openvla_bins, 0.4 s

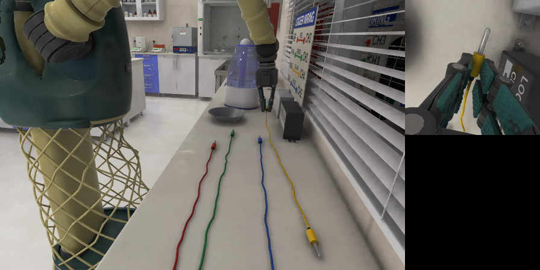R 263 -117 1008, 9 94 34, 93 4 -36, 13. Base. Camera 1243, 1 -93 -38

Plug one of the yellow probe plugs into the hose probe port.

126 115 165 137 212 174 0 128 128 128
